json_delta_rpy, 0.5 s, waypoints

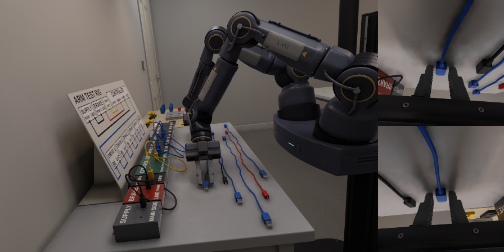R 472 -480 19, -5 -66 -75, 100 -8 0, 24. L 473 128 19, 3 67 -75, -100 4 0, 24. Base. Camera 505 812 371, 0 -97 -25, -99 2 -10

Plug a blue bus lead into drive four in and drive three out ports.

{"right": {"position": {"x": 0.0, "y": 0.0, "z": -4.4}, "rotation": {"roll": 0.0, "pitch": 0.1, "yaw": -0.1}, "grip": 0.00}, "left": {"position": {"x": -0.4, "y": -0.6, "z": -6.1}, "rotation": {"roll": 0.1, "pitch": 0.4, "yaw": 0.0}, "grip": 0.00}}
